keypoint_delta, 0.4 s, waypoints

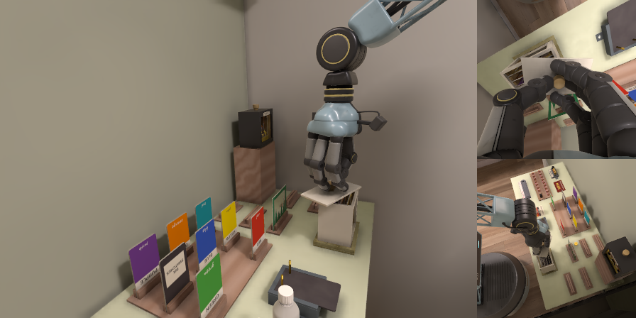R 206 216 562, -4 100 -2, -84 -4 -54, 15, tips 0 -16 175, 30 -1 176, 0 23 179, -30 0 175. Base. Camera 386, -2 27 96, 100 6 0

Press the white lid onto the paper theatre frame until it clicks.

R519501524487500494520501500t500508496i500500500m500487496r500500500 B499500500
